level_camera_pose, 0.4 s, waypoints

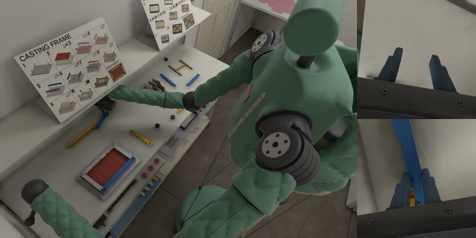R -309 1164 939, -3 100 1, 95 4 -30, 20. L -408 1091 332, 0 100 0, -90 0 43, 46. Base. Camera 2027, 9 78 62, 99 -12 0
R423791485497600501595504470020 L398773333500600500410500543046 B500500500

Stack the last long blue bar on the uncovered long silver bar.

R442788465491600498593509537000
